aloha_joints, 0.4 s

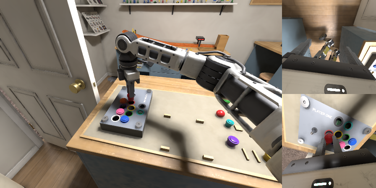R joints 86 23 -76 71 82 -101 134, 539 -129 113, 0 0 -100, -100 -4 0, 23. L joints 110 95 -80 133 -70 113 -93, 250 359 194, 0 0 -100, 71 -70 0, 110. Torso joints 389. Base. Camera 122 -29 418, 76 -27 -59, -34 -94 0
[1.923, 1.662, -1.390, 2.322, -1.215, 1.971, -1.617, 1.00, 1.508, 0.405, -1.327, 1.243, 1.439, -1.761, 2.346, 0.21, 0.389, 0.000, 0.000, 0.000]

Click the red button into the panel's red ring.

[1.923, 1.662, -1.390, 2.322, -1.215, 1.971, -1.617, 1.00, 1.478, 0.404, -1.335, 1.243, 1.421, -1.733, 2.344, 0.16, 0.389, 0.000, 0.000, 0.000]
